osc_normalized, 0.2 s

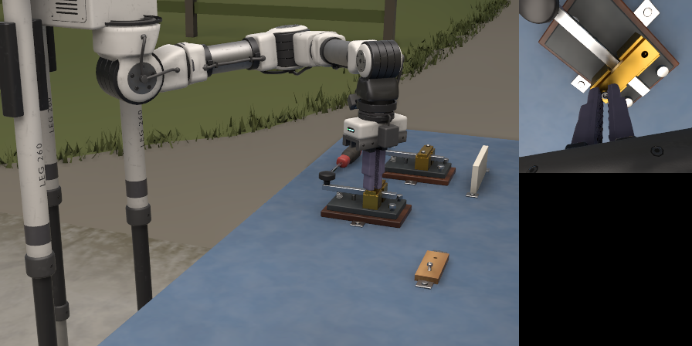R 715 85 923, 0 0 -100, 47 88 0, 8. Base. Camera 1183 -1183 1375, -46 83 -31, 87 49 0

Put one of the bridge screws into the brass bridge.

[0.001, -0.002, -0.001, 0.000, 0.000, -0.007, 0.59, 0.000, 0.000, 0.000]
